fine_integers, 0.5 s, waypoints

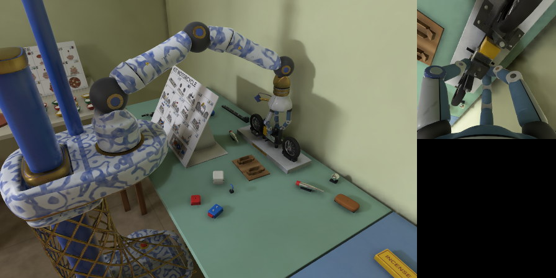R 653 -117 94, 1 -2 -100, 100 4 1, 19, tips 0 -39 146, 6 4 145, -5 4 145. Base. Camera -48 -833 674, 40 74 -54, 87 -49 -3
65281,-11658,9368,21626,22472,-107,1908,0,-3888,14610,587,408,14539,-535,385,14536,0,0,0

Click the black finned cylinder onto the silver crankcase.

65263,-11659,8676,21627,22472,-109,2431,0,-1280,13759,-2013,-1192,12339,2072,-1219,12279,8,2,0
